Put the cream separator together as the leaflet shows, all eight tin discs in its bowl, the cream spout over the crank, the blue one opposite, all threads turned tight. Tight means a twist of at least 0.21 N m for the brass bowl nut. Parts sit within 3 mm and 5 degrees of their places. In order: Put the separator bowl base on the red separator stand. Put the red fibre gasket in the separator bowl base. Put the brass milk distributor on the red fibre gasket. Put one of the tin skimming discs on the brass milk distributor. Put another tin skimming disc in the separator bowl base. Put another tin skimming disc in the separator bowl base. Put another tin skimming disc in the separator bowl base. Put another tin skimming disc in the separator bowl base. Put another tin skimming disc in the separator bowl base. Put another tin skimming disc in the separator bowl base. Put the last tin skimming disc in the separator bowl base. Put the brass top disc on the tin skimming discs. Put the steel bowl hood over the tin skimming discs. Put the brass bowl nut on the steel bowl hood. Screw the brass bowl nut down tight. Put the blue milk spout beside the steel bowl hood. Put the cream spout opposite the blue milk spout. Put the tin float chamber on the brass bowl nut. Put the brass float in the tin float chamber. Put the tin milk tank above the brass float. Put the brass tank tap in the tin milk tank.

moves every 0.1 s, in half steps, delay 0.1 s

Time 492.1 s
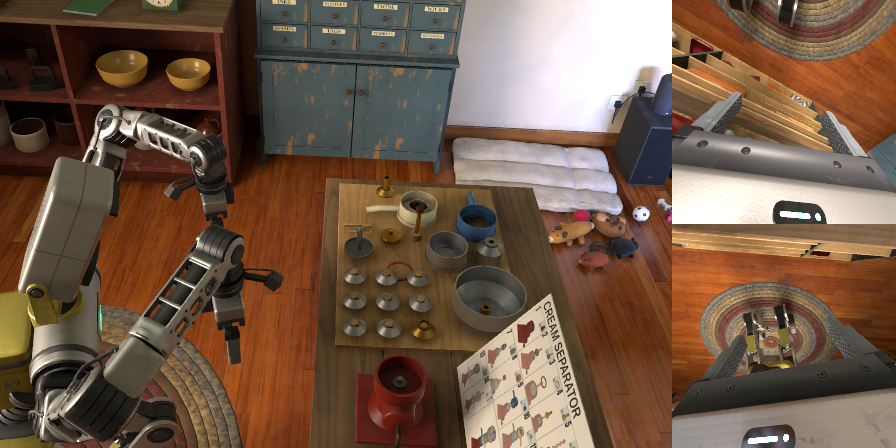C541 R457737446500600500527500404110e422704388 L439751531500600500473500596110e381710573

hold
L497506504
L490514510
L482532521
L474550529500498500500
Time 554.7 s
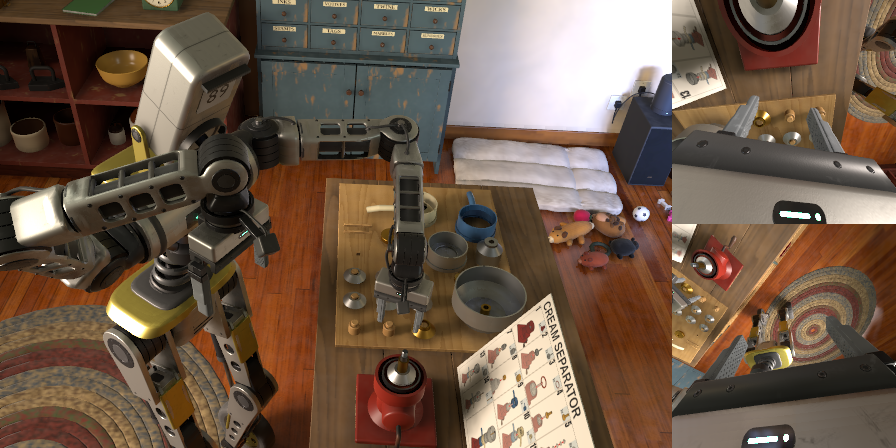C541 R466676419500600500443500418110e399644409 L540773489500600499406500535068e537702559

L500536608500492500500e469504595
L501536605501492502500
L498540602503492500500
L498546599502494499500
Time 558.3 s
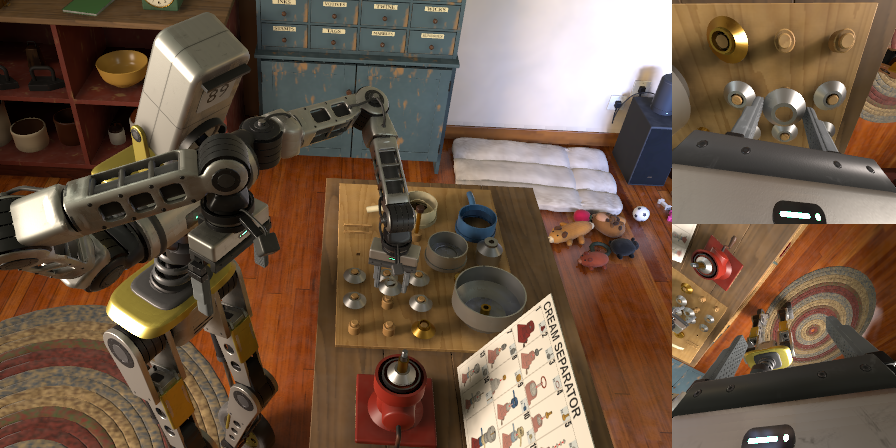C541 R466676419500600500443500418110e399643409 L540787528501600499403501525056e523705593

L500420425
L500432412
L500442405
L499450400
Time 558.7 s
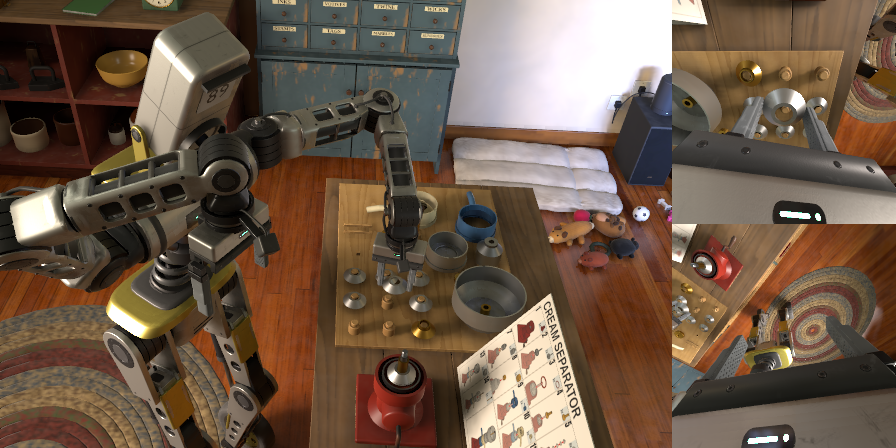C541 R466676419500600500443500418110e399643409 L540771512500600500403500525056e529701584

L500454399
L501458396
L501460393
L501464393e512478395
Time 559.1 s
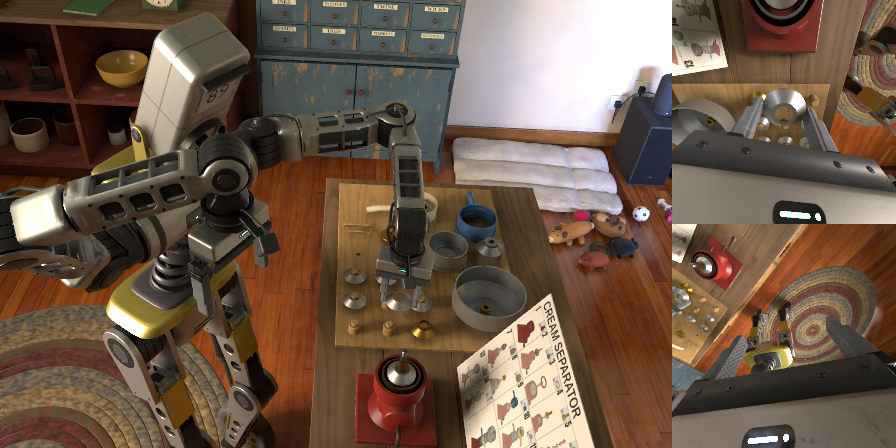C541 R467676419500600500443500418110e399643409 L540761490500600500403500525056e536697564

L501470393
L501476393
L499484400
L501502422
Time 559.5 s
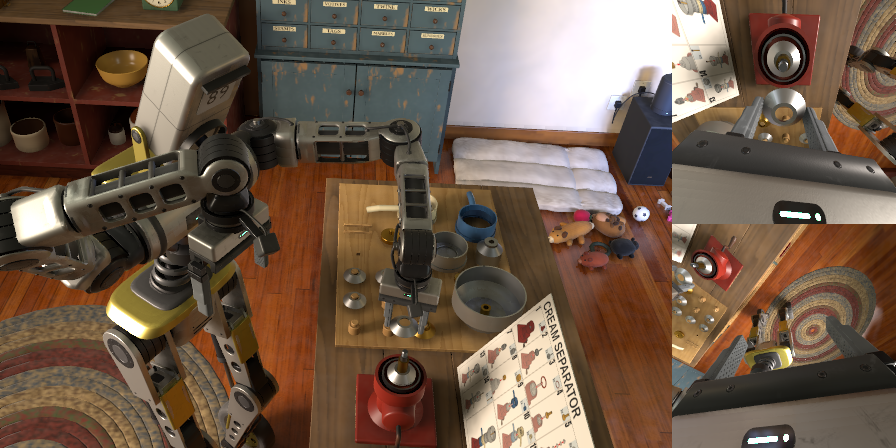C541 R466676419500600500443500418110e399644409 L540755467500600500403500525056e538694542

L501520448
L501540473
L501554492
L502550499
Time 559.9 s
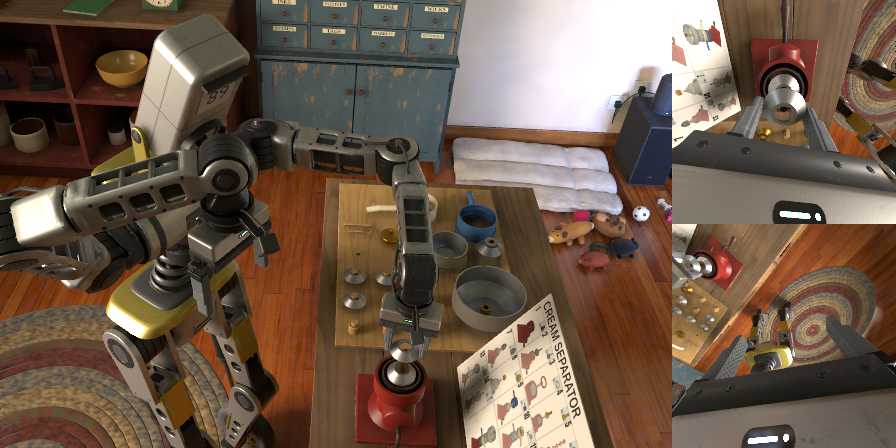C541 R466676419500600500443500418110e399644409 L540761457500600500403500525056e536696529

L501534502
L500516500
L498506501
hold
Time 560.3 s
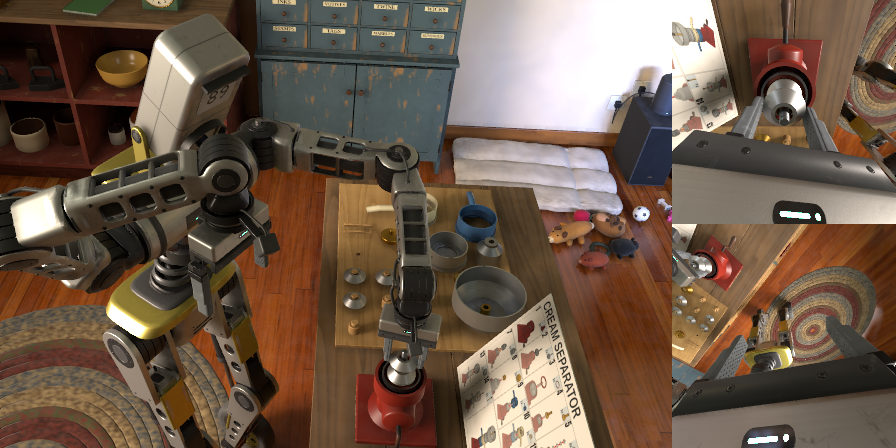C541 R466676419500600500443500418110e399644409 L541767457500600500403500525056e536700528

hold
hold
L500504500
L500508500
L500512500
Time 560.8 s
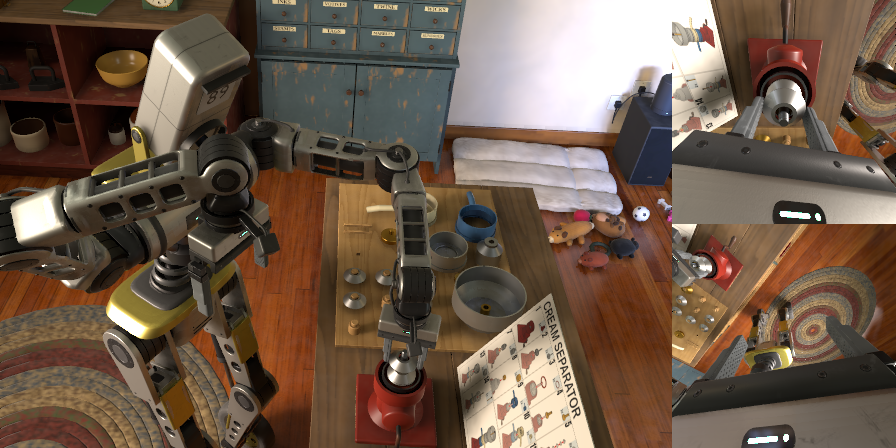C541 R466676419500600500443500418110e399644409 L540768457500600500403500525056e536700528

L500516500
L500526500
L500532500
L500530500
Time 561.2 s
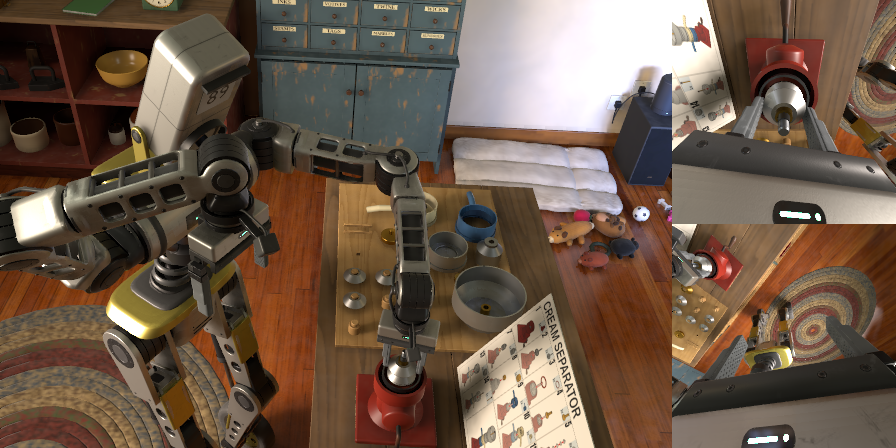C541 R466676419500600500443500418110e399644409 L540772457500600500403500525056e536702528

L500522500
L500512500
hold
hold
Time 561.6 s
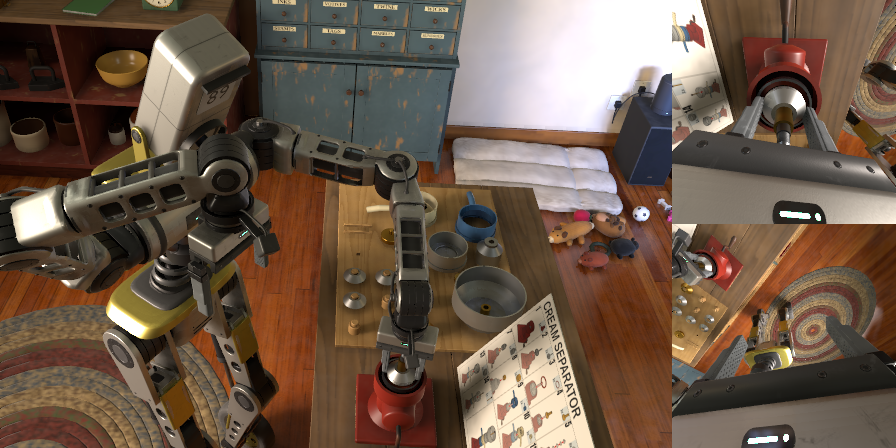C541 R466676419500600500443500418110e399644409 L540776457500600500403500525056e535705528

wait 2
L501500502500500500512
hold
L500500500
hold
L500494500
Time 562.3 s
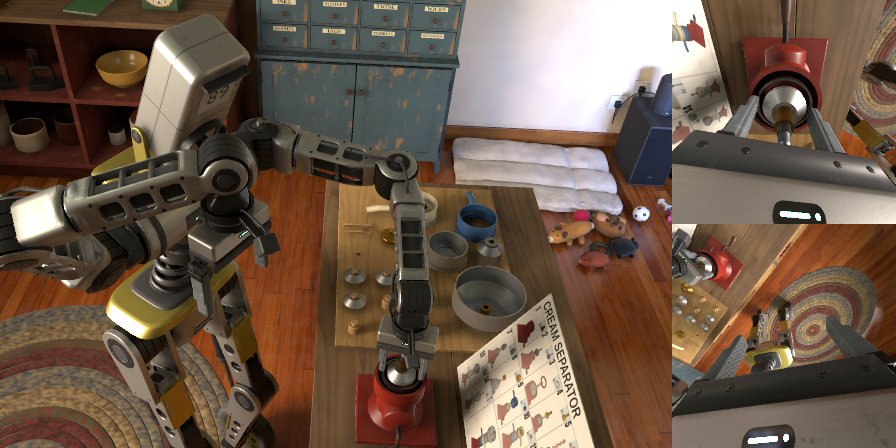C541 R466676419500600500443500418110e399644409 L540776457500600500403500525068e535705528

L500484500
L500468503
L502456509
L508460522
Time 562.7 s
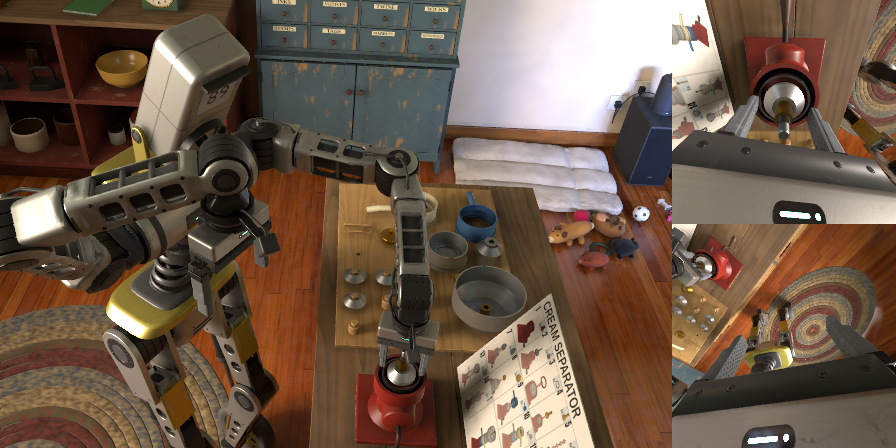C541 R466676419500600500443500418110e399644409 L541771458500600500403500525068e536703528

L511482542
L519508564
L523528582e510502575
L525540593
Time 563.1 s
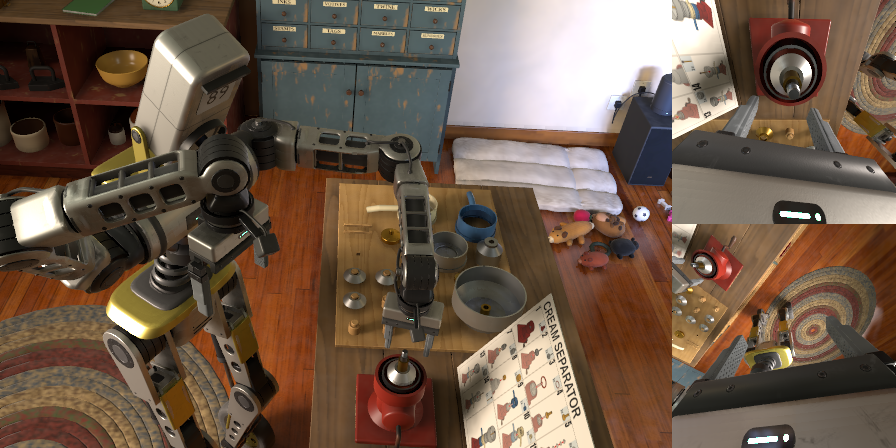C541 R466676419500600500443500418110e399644409 L544769468500600500403501525068e538701537

L526544595
L527544597
L527542597
L526540598
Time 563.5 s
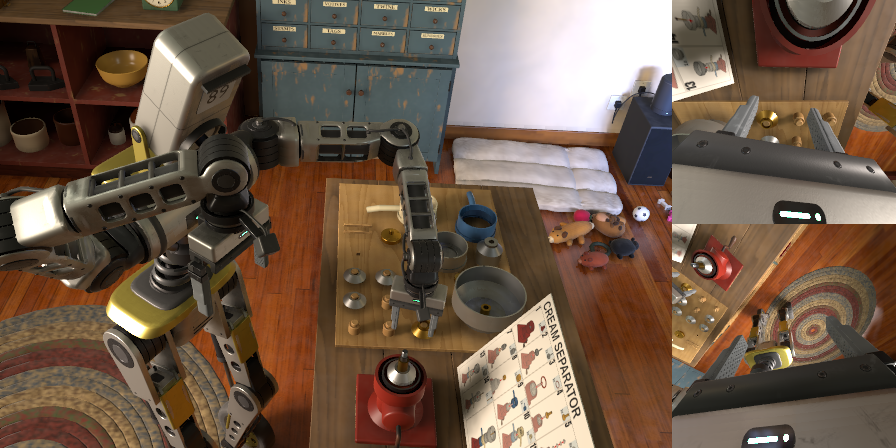C541 R466676419500600500443500418110e399644409 L549778489500600500403500525068e538703555

L527538599
L528534601
L528530601
L527526599
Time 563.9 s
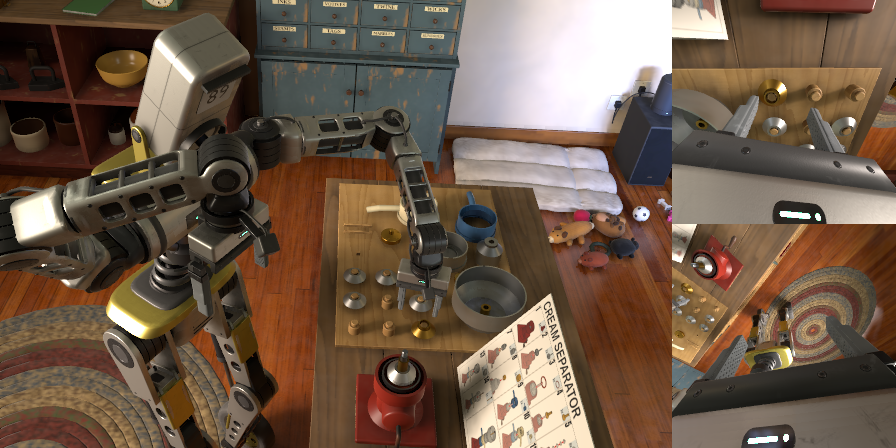C541 R466676419500600500443500418110e399644409 L555786510500600500403500525068e534706572

L526524595e471496560
L522526578
L516530554
L508534529
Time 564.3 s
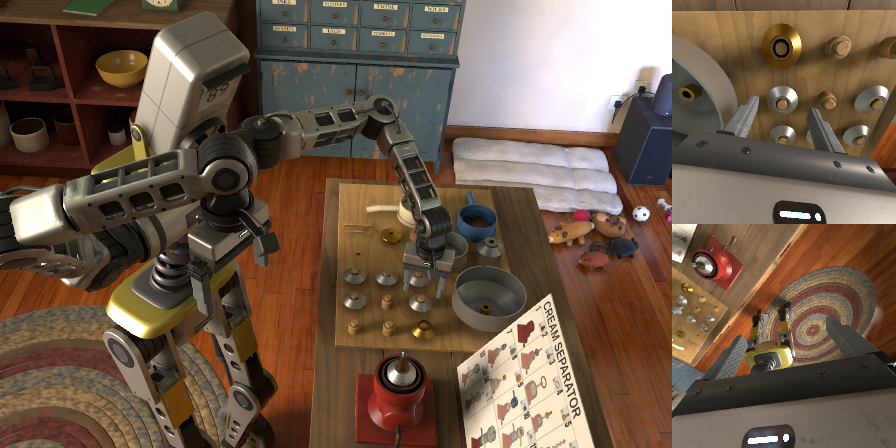C541 R466676419500600500443500418110e398643409 L560792528500600500403500525068e528706585

L504532512
L501522502
hold
hold
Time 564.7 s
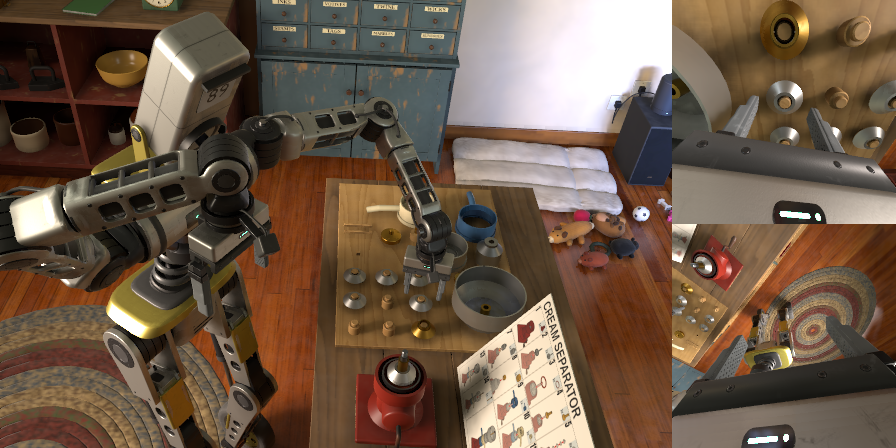C541 R467676419500600500443500418110e398643409 L561797531500600500403500525068e528708585

hold
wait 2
L500510500
L500520500
L498530501
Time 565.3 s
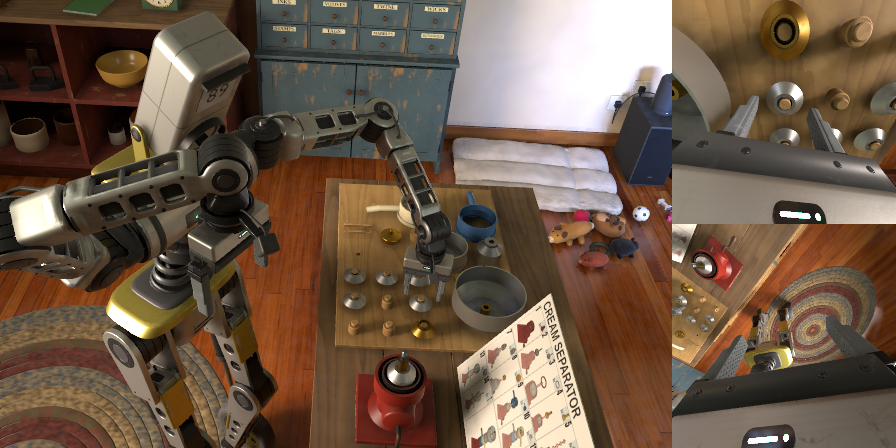C541 R466676419500600500443500418110e398643409 L561799531500600500403500525068e528708585

L500532500
L500526500
L500518500
hold
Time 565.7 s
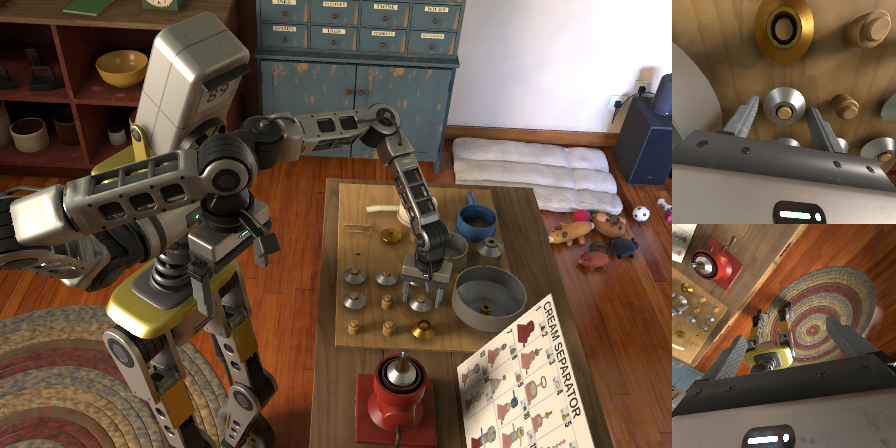C541 R467676419500600500443500418110e398643409 L561804531500600500403500525068e529710583

L500502500
L499500498500500500486
hold
L500500500
